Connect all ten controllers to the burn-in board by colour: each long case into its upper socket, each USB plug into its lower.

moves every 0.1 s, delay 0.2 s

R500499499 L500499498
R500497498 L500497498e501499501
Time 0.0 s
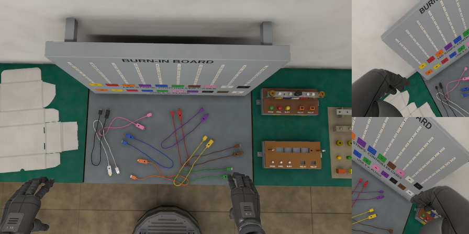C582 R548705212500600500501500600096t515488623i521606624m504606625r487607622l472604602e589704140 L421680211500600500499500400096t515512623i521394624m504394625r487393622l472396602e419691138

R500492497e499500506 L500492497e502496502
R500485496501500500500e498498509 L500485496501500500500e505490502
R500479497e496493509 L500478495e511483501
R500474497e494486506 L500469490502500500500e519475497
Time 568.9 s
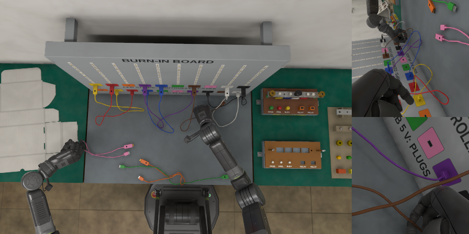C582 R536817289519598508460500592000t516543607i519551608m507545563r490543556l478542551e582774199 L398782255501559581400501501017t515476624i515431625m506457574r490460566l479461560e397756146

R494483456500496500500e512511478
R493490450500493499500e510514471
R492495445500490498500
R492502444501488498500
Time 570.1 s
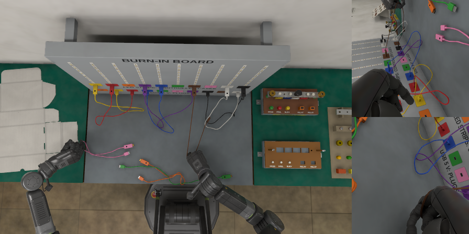C582 R530814236520596518433500574000t516543607i519551608m507545563r490543556l478542551e603782169 L398782255501559581400501501017t515476624i515431625m506457574r490460566l479461560e397756146

hold
R501501497
hold
hold
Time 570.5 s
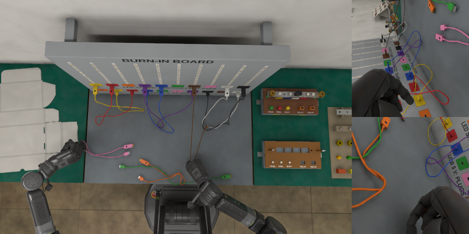C582 R529816228520596519431500572000t516543607i519551608m507545563r490543556l478542551e604782163 L398782255501559581400501501017t515476624i515431625m506457574r490460566l479461560e397756146

hold
hold
hold
hold
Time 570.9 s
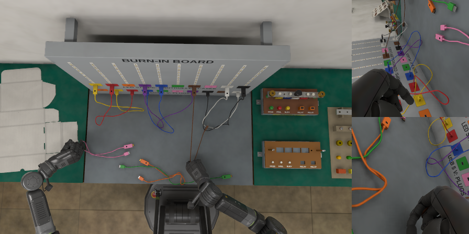C582 R529816228520596519430500572000t516543607i519551608m507545563r490543556l478542551e605782163 L398782255501559581400501501017t515476624i515431625m506457574r490460566l479461560e397756146

hold
hold
hold
hold
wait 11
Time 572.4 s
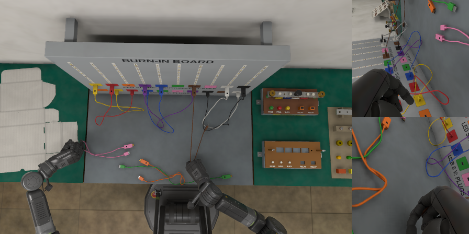C582 R529816227520596519430500572000t516543607i519551608m507545563r490543556l478542551e605782163 L398782255501559581400501501017t515476624i515431625m506457574r490460566l479461560e397756146

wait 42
R501500500
R502491504
R503480509501501500500
R504468515501503500500
R506461519501505500500
R507455522501506499500
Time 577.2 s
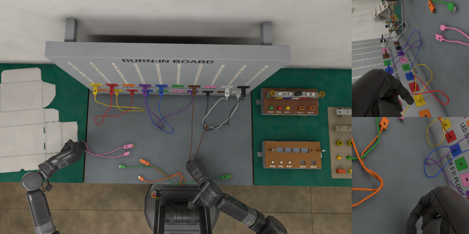C582 R530813229520596519430500572000t516543607i519551608m507545563r490543556l478542551e604782165 L398782255501559581400501501017t515476624i515431625m506457574r490460566l479461560e397756146

R509451526501507499500
R511450528500508499500e484493540
R512449529500509499500
R514451530501510498500
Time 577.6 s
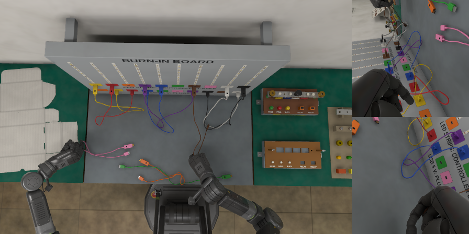C582 R532796236522596519436499577000t516543607i519551608m507545563r490543556l478542551e600781174 L398782255501559581400501501017t515476624i515431625m506457574r490460566l479461560e397756146

R515452531501510498500
R517453532501510498500
R521456529501509499500
R532468518501509499500
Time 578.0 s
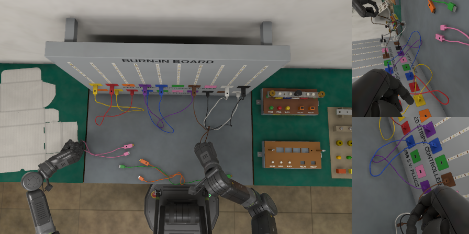C582 R537777248526595517447500585000t516543607i519551608m507545563r490543556l478542551e594777191 L398782255501559581400501501017t515476624i515431625m506457574r490460566l479461560e397756146

R541486505501509499500
R537511492501508498500
R523531485500507498500
R496543486500506499500
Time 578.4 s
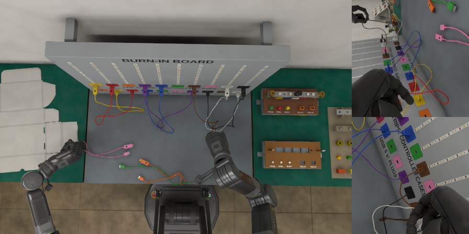C582 R548764256529595514457500590000t516543607i519551608m507545563r490543556l478542551e595771199 L398782255501559581400501501017t515476624i515431625m506457574r490460566l479461560e397756146

R474544490500505499500
R459541492
R455536493
R453533493
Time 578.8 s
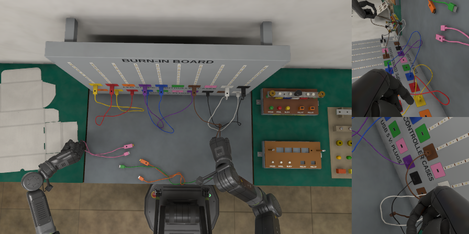C582 R550779251532594511465500594000t516543607i519551608m507545563r490543556l478542551e597777188 L399782254501559581400501501017t515476624i515431625m506457574r490460566l479461560e397756146

R452531492
R453531492
R453531492e469505495
R453532493501500501500e469503496
